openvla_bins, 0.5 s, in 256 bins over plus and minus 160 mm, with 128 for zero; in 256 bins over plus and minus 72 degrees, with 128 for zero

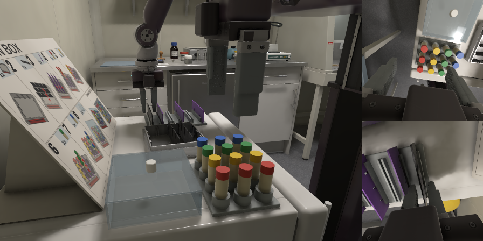R -105 -41 777, 0 94 35, -97 8 -21, 22. L 66 -35 330, 0 94 35, -20 -34 92, 94. Base. Camera 276, 0 -94 -34

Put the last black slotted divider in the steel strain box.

128 128 128 128 128 128 1 128 128 128 128 128 128 255 128 128 128
